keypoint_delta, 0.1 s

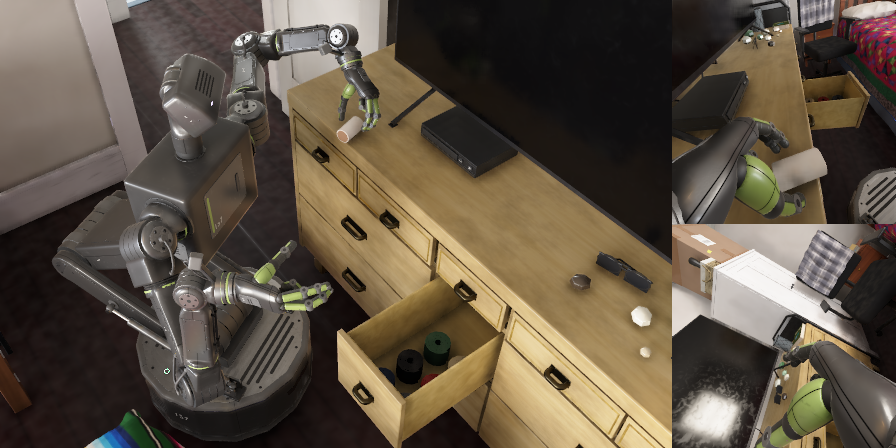R -69 1053 868, 83 -17 54, 55 8 -83, 96, tips 15 -12 123, 24 105 124, 6 106 125, -10 40 66, -21 39 60. L 28 1237 1518, -25 89 -39, -80 3 60, 61, tips 15 -9 124, 23 -85 125, 6 -86 125, -10 -40 66, -21 -39 59. Camera 1650, -1 73 68, 100 2 0

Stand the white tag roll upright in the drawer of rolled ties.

R500500500500500500500500500t500500500i500500500m499500500r500500500l500500500 L498509497512499492490500509t500495500i500504500m500503500r500500499l501500500
